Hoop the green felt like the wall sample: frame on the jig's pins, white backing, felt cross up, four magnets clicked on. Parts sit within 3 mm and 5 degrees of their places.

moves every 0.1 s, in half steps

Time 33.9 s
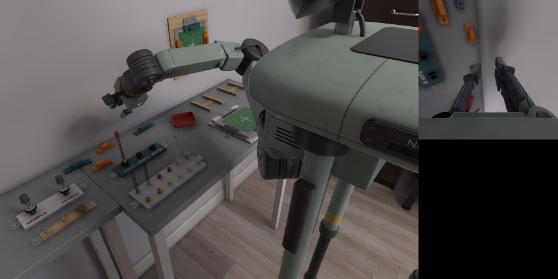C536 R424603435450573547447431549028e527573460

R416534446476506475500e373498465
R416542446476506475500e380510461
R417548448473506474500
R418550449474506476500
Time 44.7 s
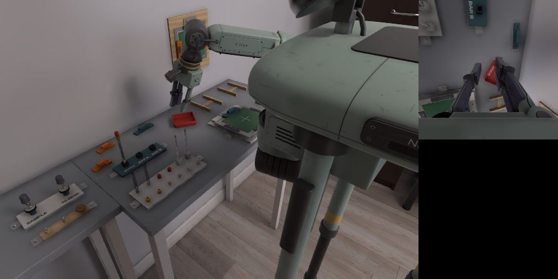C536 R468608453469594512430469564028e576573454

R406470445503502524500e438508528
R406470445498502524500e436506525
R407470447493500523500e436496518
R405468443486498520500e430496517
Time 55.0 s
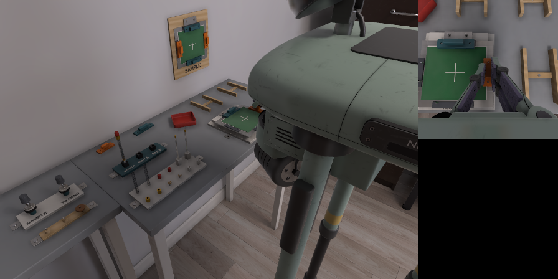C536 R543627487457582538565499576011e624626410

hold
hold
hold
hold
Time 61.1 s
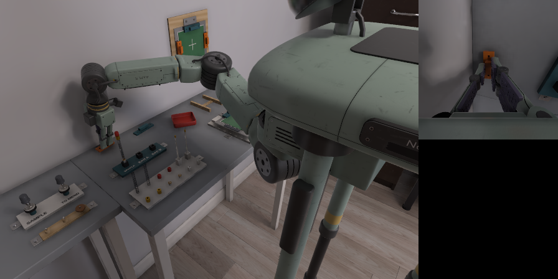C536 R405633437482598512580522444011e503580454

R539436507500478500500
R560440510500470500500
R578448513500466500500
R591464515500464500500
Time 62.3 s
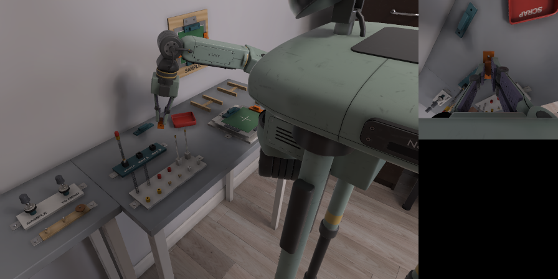C536 R455617447477597498597523509011e556586464

R604506517501462497500
R602506518501464497500e590528478
R601506516499464498500e591514468
R601506516499462498500e593506460
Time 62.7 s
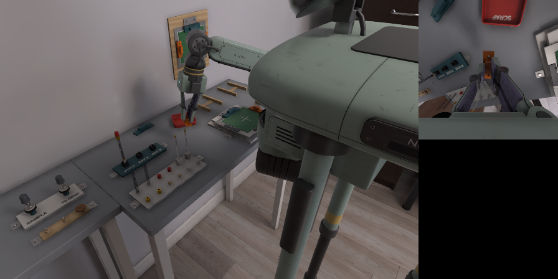C536 R479618451479598492590522537011e576592459

R601506516499462498500e593500453
R598508515499464498500e584488446
R599512517499464498500e583486440
R599514517500464500500e576490437
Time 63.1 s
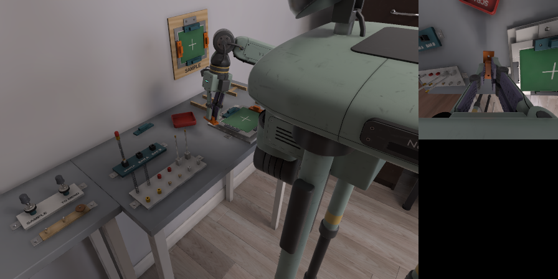C536 R501620455483598486577522560011e595591448

R594518516502466499500e568490438
R574526511502474499500e551500450
R552530508499484498500e535496462
R527524507e520490476
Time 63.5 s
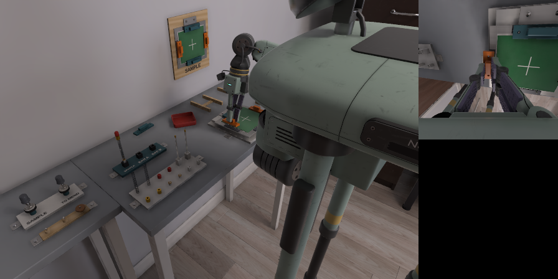C536 R517625457485598483564522574011e607591437

R509512504e510482485
hold
hold
hold
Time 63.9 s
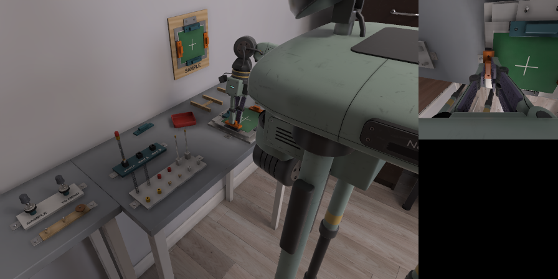C536 R518627458486598483564522574011e608589436

R498500501509500495500
R497500499514500489500
R496498498515500486500
R497498499512500488500
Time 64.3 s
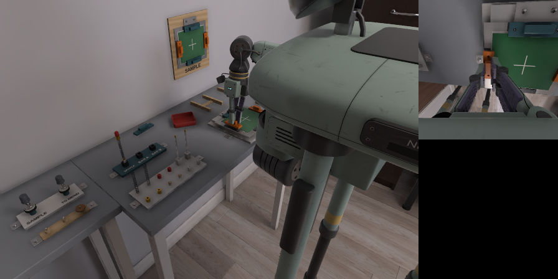C536 R517627458492599491565512575011e607584436

R498502501508500493500
R498504501
R500506500
R500508500
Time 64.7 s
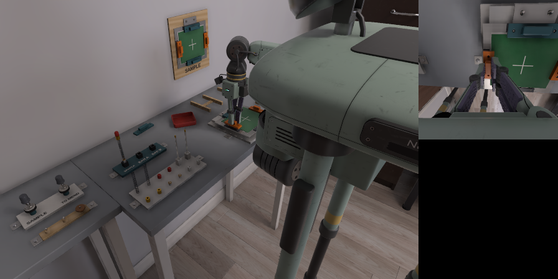C536 R517627458495600494565508576011e606583436

R500508500
R500508500
R500514500
R500518500
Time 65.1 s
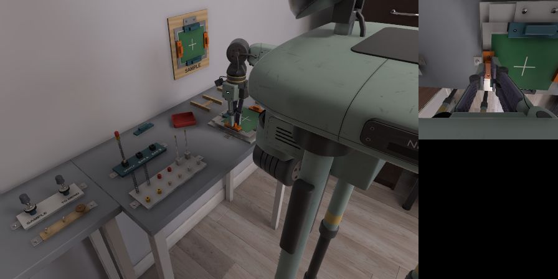C536 R517629458495600494565508576011e606583436

hold
hold
R500504500
R500494500
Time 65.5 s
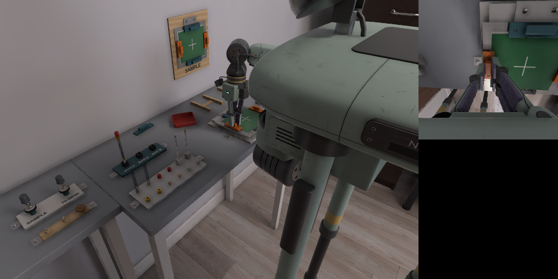C536 R517629458495600494565507576011e606583436

R500490500
hold
hold
hold
R500502500
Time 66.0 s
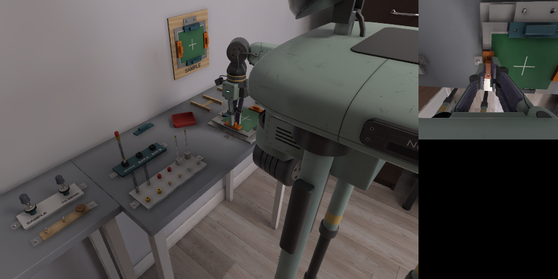C536 R517628458495600494565508576011e606583436

R500504500500500500517
hold
hold
hold
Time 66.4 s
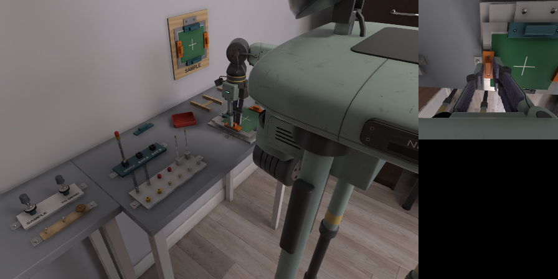C536 R517629458495600494565507576019e606583436

hold
hold
R500498500
R500496500
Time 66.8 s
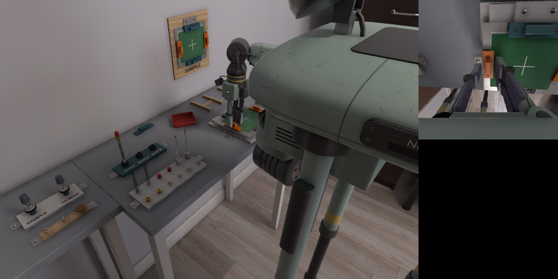C536 R517629458495600494565508576028e606583436

R497490502
R480478503500504500500
R463468504500510500500
R443472507498522501500
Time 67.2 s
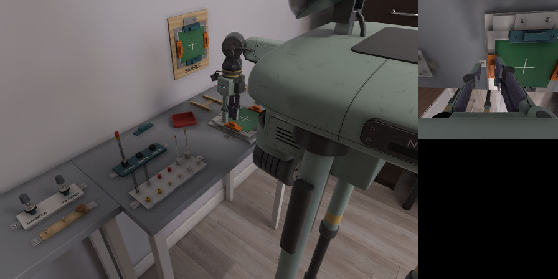C536 R512624458495600494569508572028e603580438

R432480508498532504500
R430486508498536504500
R428490509498538504500e448484534
R428494509499538503500e448502541
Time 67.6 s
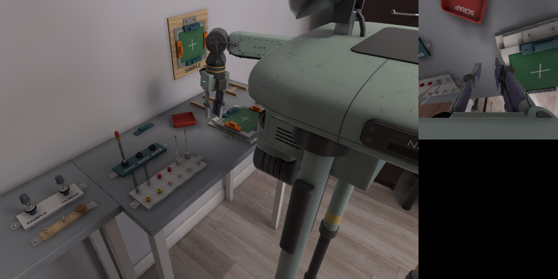C536 R497621460491599494585511551028e592573445

R428496509499538503500e447498537
R428496509499540505500e448494529
R430496508499538505500e447506532
R430498508500538504500e446504531
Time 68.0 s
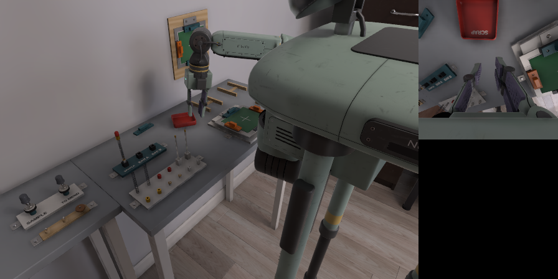C536 R482620461487599496596513526028e580574452

R428500509500538504500e443508530
R428500509500540504500e440512529
R431502509500538504500e442500521
R429500510500538504500e445496517
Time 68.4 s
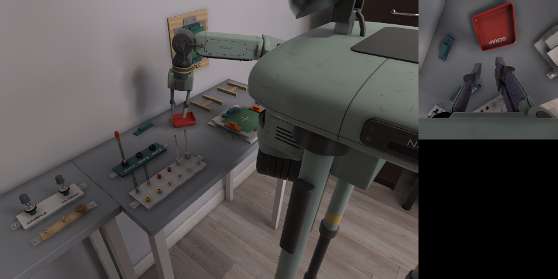C536 R466620463484599500599516497028e567574458

R431500509500538504500e442512521
R430502508502536503500e439510519
R428504509503538505500
R428504509503538505500
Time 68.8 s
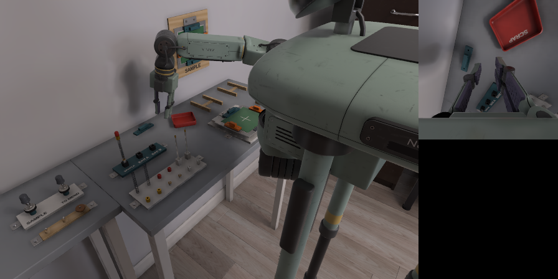C536 R451621465482598506594518471028e553575461

R431506509502538503500e434502507
R428510509502538503500e429518510
R431516509503538505500e433514506
R439522507502530503500
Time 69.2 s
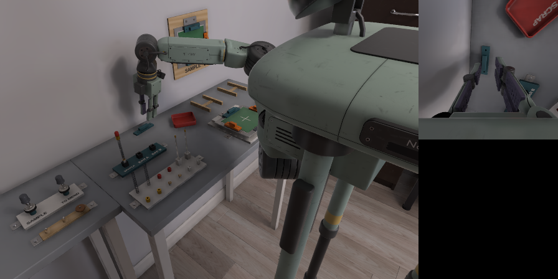C536 R437623466483598512582521447028e539576462

R452526506502518503500
R474522504501508502500
R492512502
R500504500
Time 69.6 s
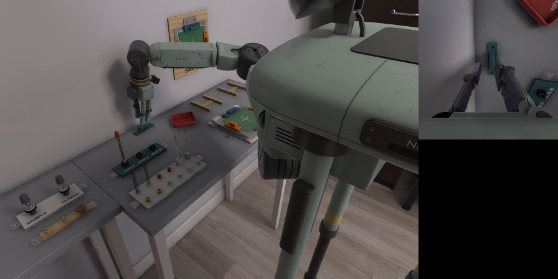C536 R432627467483598513579521442028e532577462

hold
hold
hold
R502520499500500500497
R502540499
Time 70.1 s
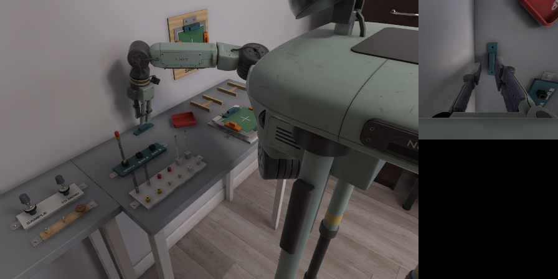C536 R432628466483598513579522442028e533578462

R500544500500500500496
R500536500
R502520499
hold
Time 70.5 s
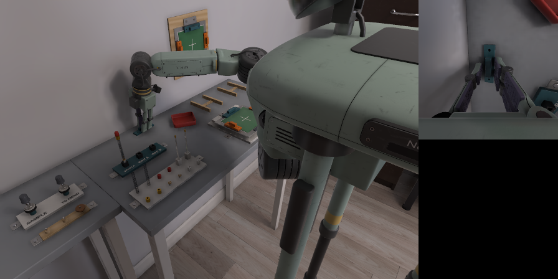C536 R432636466483598513579522442024e533581463

hold
R500500500500500500476
hold
hold
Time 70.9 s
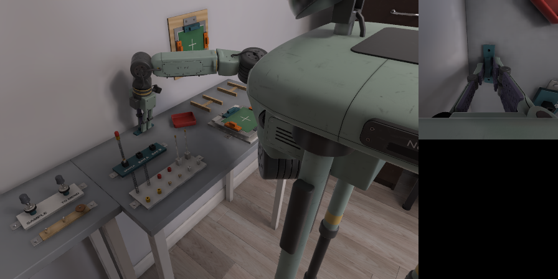C536 R432636466482598513579522442014e533581463

hold
hold
hold
hold
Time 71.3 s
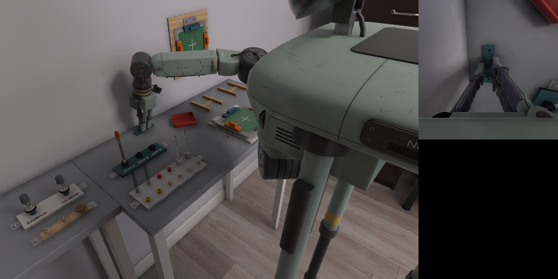C536 R432636466483598513579522442012e533581463

hold
hold
hold
R503484501
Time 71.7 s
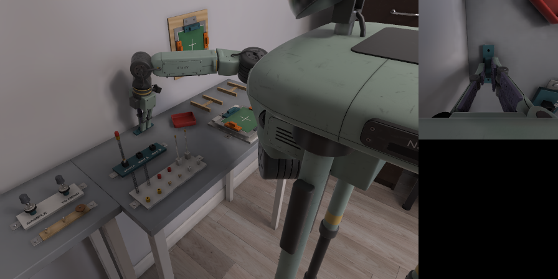C536 R432636466483598513579522442011e533581463

R507464500
R527440498501502502500
R549428496
R574436495500502500500
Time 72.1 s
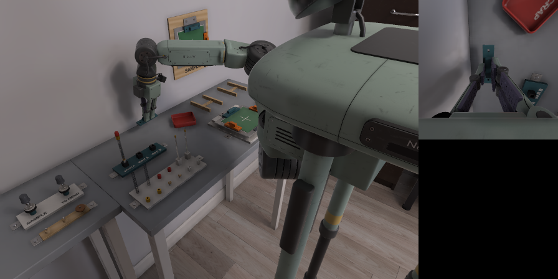C536 R439623466482597514578523442011e539576462

R590450494
R601468493499502498500
R604480493499502498500e595502487
R604492493499502498500
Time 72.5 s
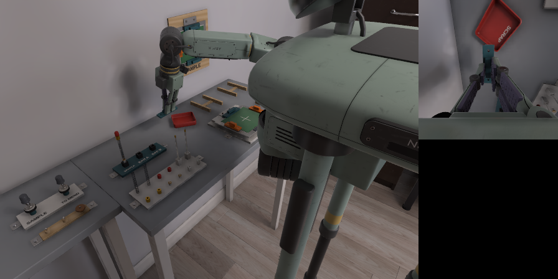C536 R461617465482597514577523441011e558573459

R606498494499502498500
R605502492499502498500
R607504491
R608506493499502498500
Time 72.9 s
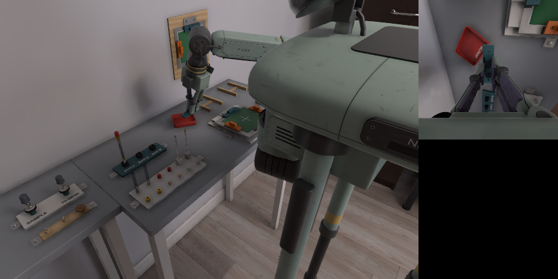C536 R483617464482597515576523440011e580576453

R608506493
R608506493497502499500e590536448
R605506492497504499500e587538443
R605506492e581538437
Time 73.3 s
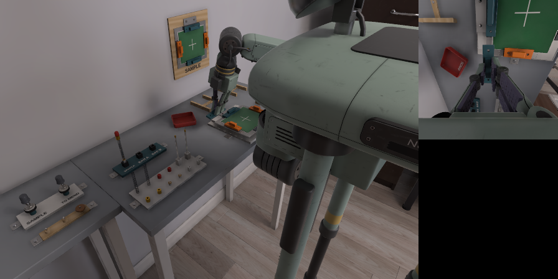C536 R505618463482597514575522438011e600583442

R605506492e578542432
R608510493499502498500
R606512494
R606516494501502497500e567528403
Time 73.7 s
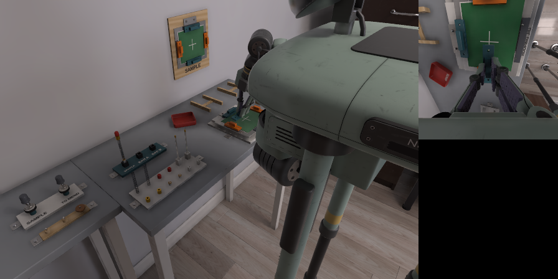C536 R528620461483597514575522437011e616592426

R598518492e555514401
R580524493499502498500
R553528496e523546458
R528522499e508546490
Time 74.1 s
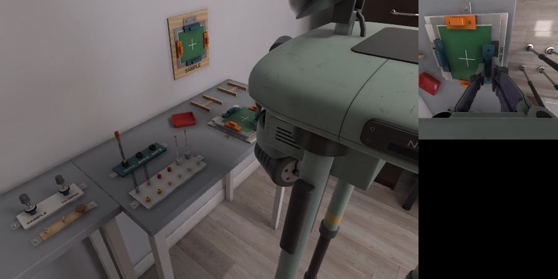C536 R543626460483598514574522436011e626599410

R510512501e501538506
hold
R498502501
hold
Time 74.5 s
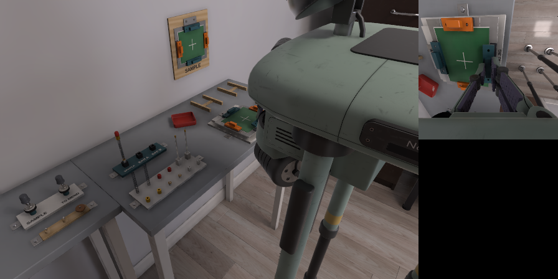C536 R543627461484598514574521436011e625604411

hold
R500500500497500495500e498478504
R498500501491500489500e493452511
R497500502486500485500e485430518
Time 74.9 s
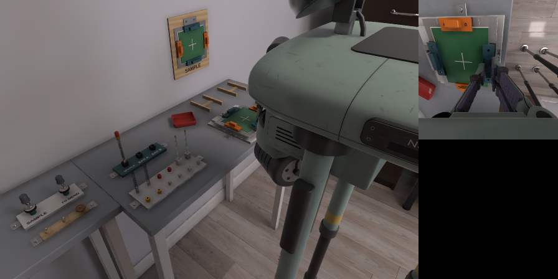C536 R543627461489599510575515436011e625599412

R497500502484500482500e477416521
R497500502485500483500e478426518
R498502501490500487500e481446511
R500502500
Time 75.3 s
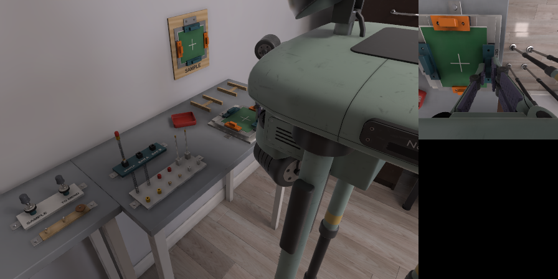C536 R543627461499600501576501435011e620584416

R500504500499500498500
R500506500
R500508500
R500508500
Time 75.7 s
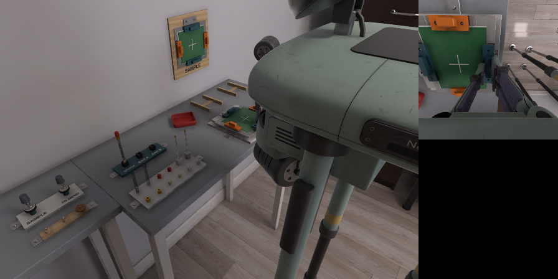C536 R543628461500600501576500435011e620584416

R500510500
R500514500
R500516500
R500516500
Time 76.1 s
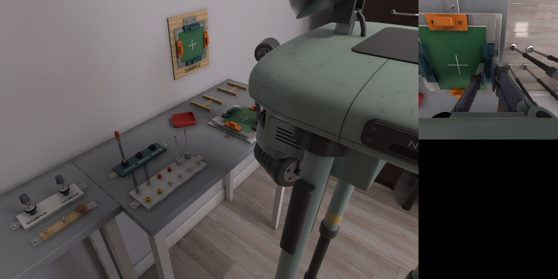C536 R543630461500600501576501435011e620585416

R500514500
R500504500
R500494500
R500490500
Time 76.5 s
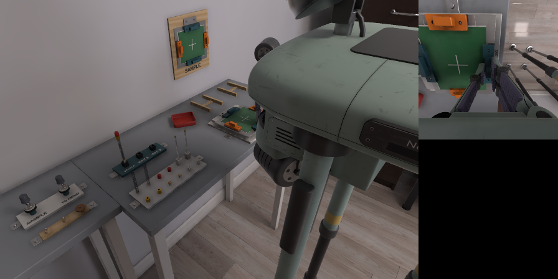C536 R543629461500600501576500435011e620584416

hold
hold
hold
R500500500
R500502500501500502517
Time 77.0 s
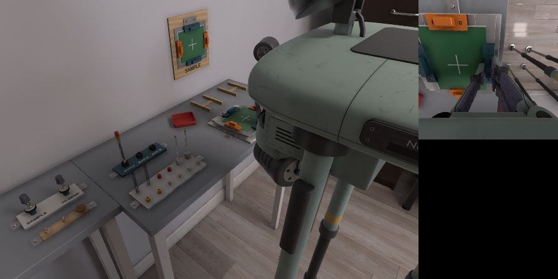C536 R543629461501600500576500435011e620584416

hold
hold
hold
hold
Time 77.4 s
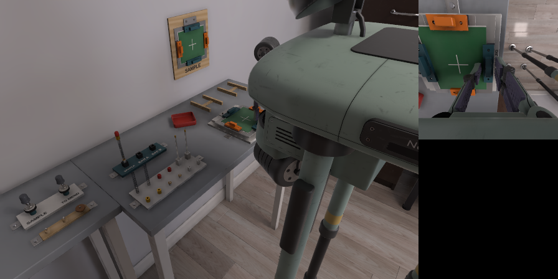C536 R543629461500600501576500435028e620584416

hold
hold
R500496500
R500490500
R499468498
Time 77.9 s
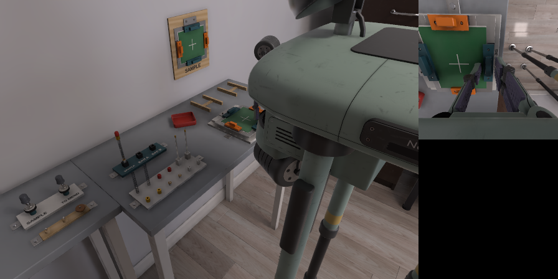C536 R543627461500600501576500435028e620583416

R500446493500500500507
R499428468
R499424440500500500515
R497434415e508476463
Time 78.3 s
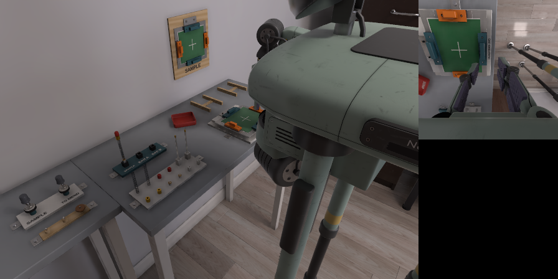C536 R543612452500600501576501435042e620577412

R497450403500500500511e512498469
R498468417e512518488
R500480439e505522504
R499490468e501514509
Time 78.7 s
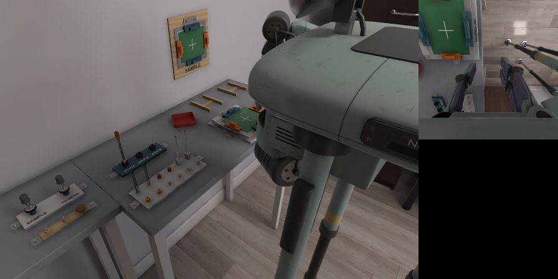C536 R543606437500600502576501435050e622578408

Re500506507
R499500498497500499500
hold
hold
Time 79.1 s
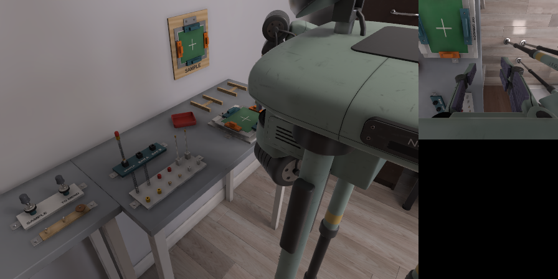C536 R542605436500600501576500435050e622579409

hold
hold
hold
hold
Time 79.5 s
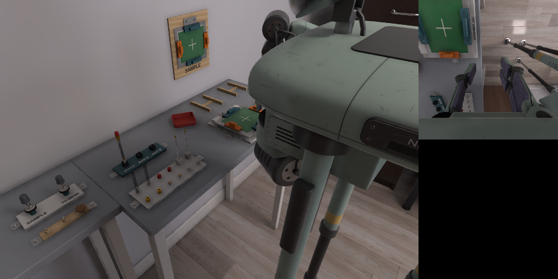C536 R542606436500600501576500435050e622579409

hold
hold
hold
hold
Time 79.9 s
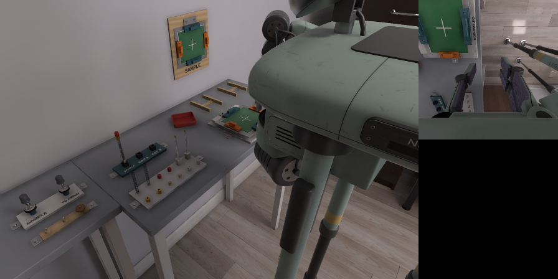C536 R542606436500600501576500435050e622579409

done
